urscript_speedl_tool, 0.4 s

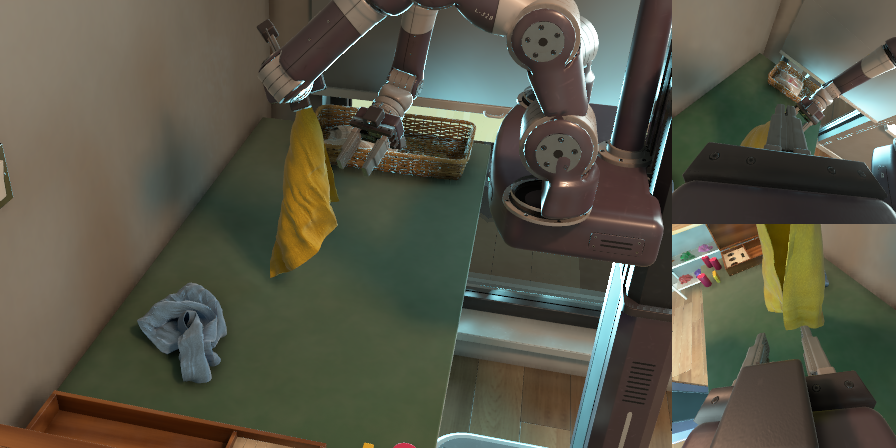R 54 774 1469, -46 47 -75, -85 -1 52, 47. L -51 567 1365, 6 44 90, 96 -28 7, 2. Base. Camera 1744, 1 53 85, 100 -2 0

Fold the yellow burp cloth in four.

speedl(in_tool([0.000, 0.000, 0.000, 0.00, 0.00, 0.00]), a=5) # right
rq_move(128) # right
speedl(in_tool([0.000, 0.000, 0.000, 0.00, 0.00, 0.00]), a=5) # left
rq_move(255) # left
set_base([0.000, 0.000, 0.000])
